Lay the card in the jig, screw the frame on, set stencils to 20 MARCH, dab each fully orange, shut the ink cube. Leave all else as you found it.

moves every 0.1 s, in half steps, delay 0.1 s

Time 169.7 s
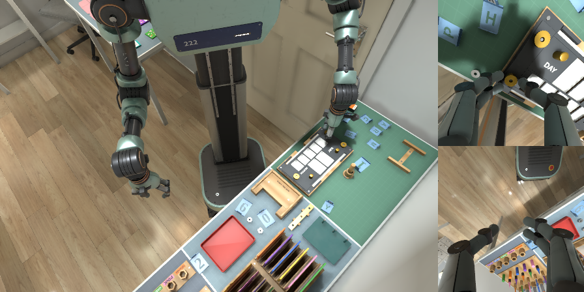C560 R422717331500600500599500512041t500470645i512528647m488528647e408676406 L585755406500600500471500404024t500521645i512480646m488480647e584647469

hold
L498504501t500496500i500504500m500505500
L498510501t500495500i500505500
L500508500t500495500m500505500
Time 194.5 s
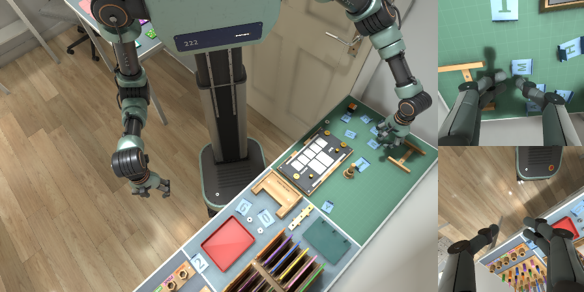C560 R422717330500600500599500512041t500470645i512528647m488528647e408676406 L638756392500600500447500585014t500516645i512485646m488485647e600648442

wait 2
L486506496500488500500
L477514493502476499500
L481520494500482500500
L490520497500492500500
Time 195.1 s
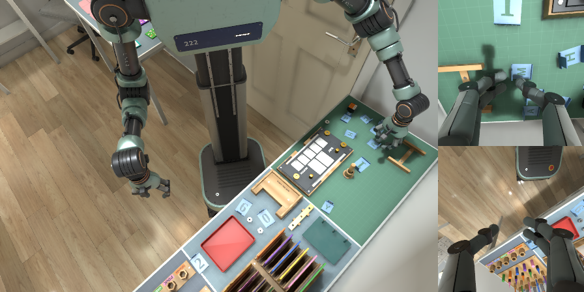C560 R422717331500600500599500512041t500470645i512528647m488528647e408676406 L635758391500600500438500579014t500516645i512485646m488485647e598651441

L498512501
hold
hold
hold
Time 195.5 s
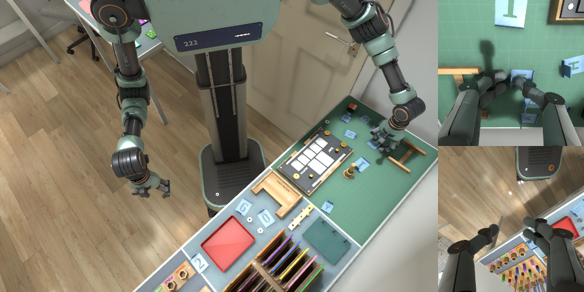C560 R422717330500600500599500512041t500470645i512528647m488528647e408676406 L635761391500600500437500578014t500516645i512485646m488485647e597653440

Lt500496500i500505500m500505500
hold
Lt500496500i500505500m500505500
Lt500496500i500505500m500505500
Lt500496500i500505500m500505500
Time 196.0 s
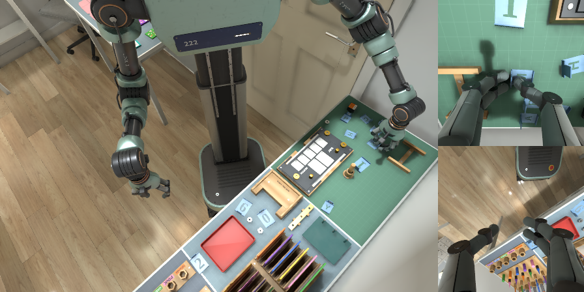C560 R422717330500600500599500512041t500470645i512528647m488528647e408676406 L635761391500600500437500578006t500512645i512489647m488489647e597653440

Lt500496500i500505500m500505500
Lt500496500i500505500m500504500
Lt500499499i500501499m500502499
Lt500496498i500503498m500503498
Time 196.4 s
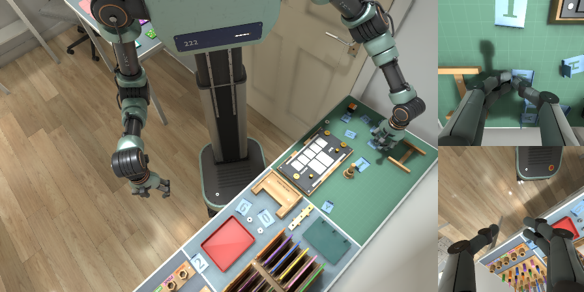C560 R422717330500600500599500512041t500470645i512528647m488528647e408676406 L635761391500600500437500578000t500509646i512493647m488493647e597653440

hold
L498492501i500504499m500504499
L498480501t500495499i500503499m500504499
L490458501
